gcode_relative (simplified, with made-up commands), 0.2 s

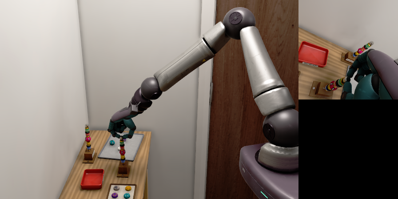R 460 -378 143, 0 0 -100, 83 -56 0, 2, tips 17 34 107, 19 58 108, 6 44 76, -10 41 68, -21 40 61. Base. Camera 654 788 829, -23 -88 -41, -97 26 -2

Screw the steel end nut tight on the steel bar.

G91 G1 X0.0 Y0.0 Z0.0 A0.0 B0.0 C0.0 S0.0
M100 (thumb) 1.7 -1.7 1.3
M100 (index) -0.6 2.9 0.7
